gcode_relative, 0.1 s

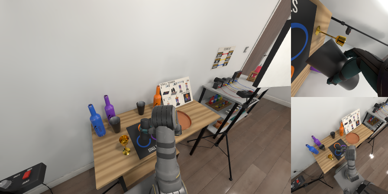R 420 -89 137, 90 27 -34, -19 95 25, 63, tips 12 0 105, 18 76 106, 4 75 105. Base. Camera 18 117 706, 73 -39 -56, -47 -88 0

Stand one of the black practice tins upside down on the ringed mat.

G91 G1 X-2.3 Y2.6 Z-5.0 A-1.7 B-4.0 C-0.2 S48.5
